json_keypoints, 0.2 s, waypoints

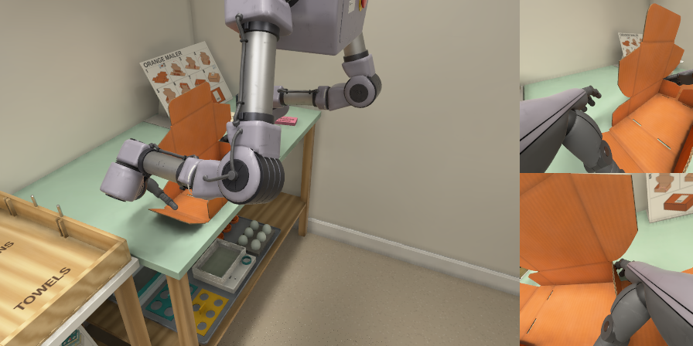R 286 -99 792, -11 78 -61, 96 -8 -28, 96, tips 15 -38 106, 29 133 104, 5 133 106, -19 133 102, -45 123 84. L 322 254 836, -23 -54 -81, -92 39 0, 96, tips 16 34 110, 29 -131 105, 5 -126 109, -18 -125 107, -43 -117 91. Base. Camera -287 881 1430, 37 -76 -53, -90 -44 -1
{"right": {"points": [300.2, -192.9, 865.5, 230.8, -94.5, 808.2, 341.9, -103.3, 776.1], "thumb": [14.9, -38.1, 106.3], "index": [29.1, 133.1, 104.0], "middle": [5.0, 133.0, 105.6], "ring": [-19.0, 133.1, 101.8], "little": [-44.5, 123.2, 84.3]}, "left": {"points": [348.8, 319.5, 932.9, 268.2, 277.1, 835.5, 375.1, 231.9, 835.9], "thumb": [16.1, 33.7, 110.1], "index": [28.9, -131.0, 105.1], "middle": [5.0, -126.5, 108.9], "ring": [-18.1, -124.9, 106.8], "little": [-43.1, -117.0, 91.1]}, "base": [0.0, 0.0, 0.000]}

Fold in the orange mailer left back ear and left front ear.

{"right": {"points": [296.3, -191.8, 859.2, 228.0, -93.2, 801.1, 340.1, -100.7, 772.4], "thumb": [2.8, -32.1, 109.3], "index": [29.1, 131.1, 106.0], "middle": [5.0, 133.1, 105.5], "ring": [-18.9, 133.2, 101.7], "little": [-44.2, 121.7, 85.5]}, "left": {"points": [350.5, 305.7, 916.4, 270.7, 263.7, 818.3, 377.3, 218.0, 819.6], "thumb": [14.6, 33.9, 109.7], "index": [29.0, -130.9, 105.7], "middle": [5.0, -130.0, 108.0], "ring": [-18.1, -127.6, 106.7], "little": [-44.1, -120.9, 87.2]}, "base": [-0.2, -0.1, 0.000]}
